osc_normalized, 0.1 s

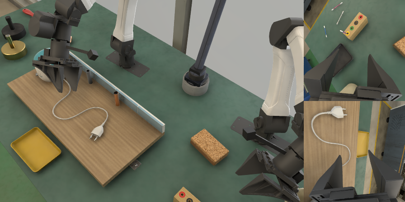R 389 -242 112, 59 29 -75, 75 17 65, 69. L 312 323 75, 59 -27 -76, -79 -41 -46, 75. Camera 698 335 734, -52 -41 -75, -62 78 0

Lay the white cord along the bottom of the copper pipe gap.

[0.008, 0.062, 0.000, -0.107, -0.012, 0.154, -0.76, 0.000, 0.000, 0.000, 0.000, 0.000, 0.000, -1.00]
